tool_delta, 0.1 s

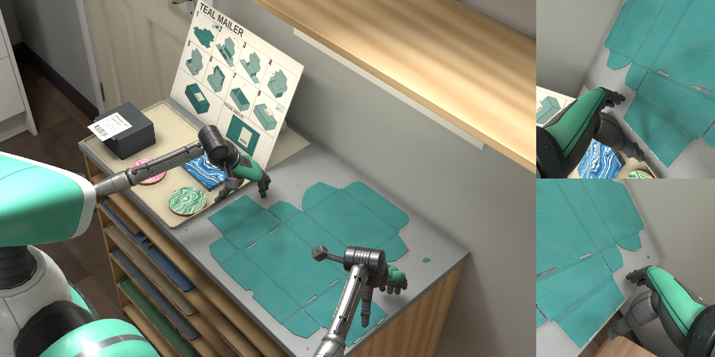R 235 1223 867, 7 97 -23, 48 17 86, 96, tips 15 -12 123, 21 106 124, 4 106 125, -13 107 122, -28 104 102. L -59 1233 1194, -23 97 9, -92 -18 -36, 96, tips 15 12 123, 21 -106 124, 4 -106 125, -13 -107 122, -28 -104 102. Base. Camera 2083, 0 70 71, 100 -1 0

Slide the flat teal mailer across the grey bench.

R503503514500500500500t500500500i500500500m500500500r500500500l500500500 L503498512500500500500t500500500m500500500 B500500500
